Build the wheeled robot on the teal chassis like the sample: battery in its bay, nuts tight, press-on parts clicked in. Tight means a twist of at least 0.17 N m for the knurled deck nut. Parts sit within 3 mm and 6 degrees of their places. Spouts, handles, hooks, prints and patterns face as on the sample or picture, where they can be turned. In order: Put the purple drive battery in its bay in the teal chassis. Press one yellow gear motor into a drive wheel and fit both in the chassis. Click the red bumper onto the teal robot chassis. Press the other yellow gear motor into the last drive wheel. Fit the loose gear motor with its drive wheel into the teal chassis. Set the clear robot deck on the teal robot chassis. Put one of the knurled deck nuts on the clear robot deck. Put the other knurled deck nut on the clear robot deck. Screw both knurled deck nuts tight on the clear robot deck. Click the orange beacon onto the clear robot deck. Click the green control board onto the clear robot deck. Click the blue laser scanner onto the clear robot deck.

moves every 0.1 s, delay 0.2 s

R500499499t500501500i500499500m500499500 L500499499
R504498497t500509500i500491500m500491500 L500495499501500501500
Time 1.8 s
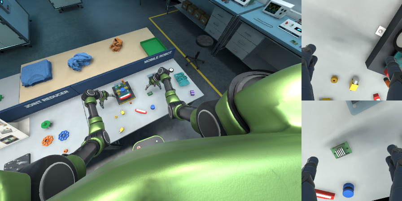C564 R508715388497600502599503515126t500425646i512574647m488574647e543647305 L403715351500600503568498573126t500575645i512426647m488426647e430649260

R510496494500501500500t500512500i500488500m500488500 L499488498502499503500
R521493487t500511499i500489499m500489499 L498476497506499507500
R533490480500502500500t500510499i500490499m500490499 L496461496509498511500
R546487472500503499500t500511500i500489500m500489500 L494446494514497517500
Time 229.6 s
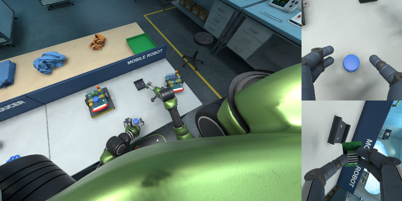C564 R502665363447536576459410514015t500485645i512518646m488517646e559654247 L473678297493568573600500509067t500543645i512458646m488458646e419636179

R527494519489547533500
R527495519490547533500
R526495520490547533500
R526495520490547533500
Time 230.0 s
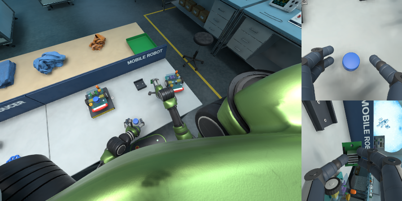C564 R511663369479533592506407535015t500485645i512518646m488517646e557654250 L473679297494568573600500508067t500543645i512458646m488458646e419636179

R526496520490547533500
R526496520490547533500
R525496520491547534500
R525497520491547534500
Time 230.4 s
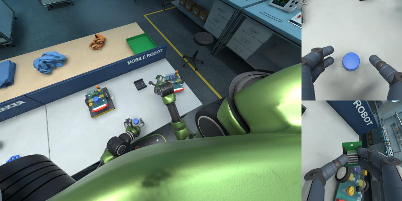C564 R520662376514542589555421529015t500485645i512518646m488517646e553656259 L473679297494568573600500508067t500543645i512458646m488458646e419636179

R525497520491547534500
R525497520490546533500
R526498520490546533500
R526499520490547533500
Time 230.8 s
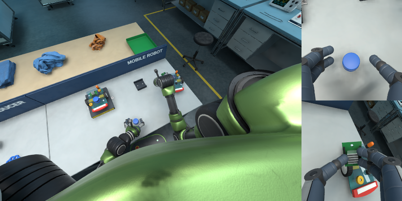C564 R529661382537561570587450498015t500485645i512518646m488517646e549656271 L473679297494568573600500508067t500543645i512458646m488458646e419636179

R525499520490547533500
R525499520489547533500
R526500519489547533500
R526502519488547532500
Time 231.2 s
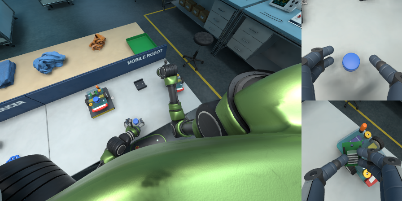C564 R537662388540582541587480456015t500485645i512518646m488517646e546654286 L473679297494568573600500508067t500543645i512458646m488458646e419636178

R526504518488546531500
R524508517488542529500
R522512514489538525500
R517516511491529519500
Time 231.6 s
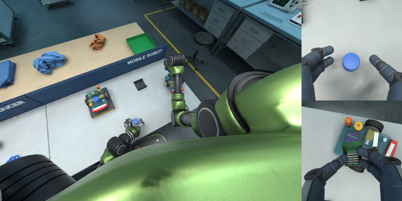C564 R545663394521597512558497419015t500485645i512518646m488517646e549650299 L473679297494568573600500508067t500543645i512458646m488458646e419636178

R512519507493521514500
R507518504496512508500
R504515501
R501510500
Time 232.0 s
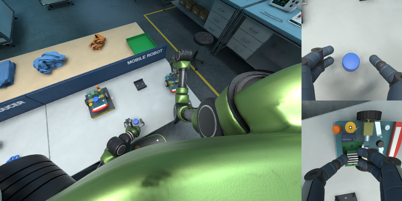C564 R549669397502600498530497405015t500485645i512518646m488517646e551648303 L473679297494568573600500508067t500543645i512458646m488458646e419636178

R500505499
hold
hold
hold
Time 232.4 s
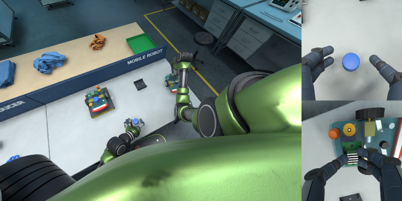C564 R550672398500600497527497404015t500485645i512518646m488517646e552649303 L473679297494568573600500508067t500543645i512458646m488458646e419636178

R500499499500501500500
hold
R500500499t500523488i500481492m500481492
R500501498t500533480i500473487m500473487
R501503498501500501500m500472487
